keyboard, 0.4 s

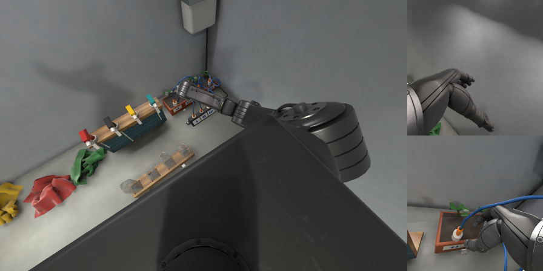R -151 635 529, -29 96 0, -7 -3 100, 19, tips 12 18 105, 13 61 105, 5 37 62, -9 34 55, -18 33 49. L -445 72 100, 3 31 95, 100 3 -5, 81, tips 13 10 103, 18 -89 104, 3 -90 105, -11 -90 102, -24 -88 86. Base. Head -34 66. Camera 782, 0 91 41, 100 0 0

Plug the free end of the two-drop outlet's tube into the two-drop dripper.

R> d43 r13 s56 i7 e1 j4 x1 L> d1
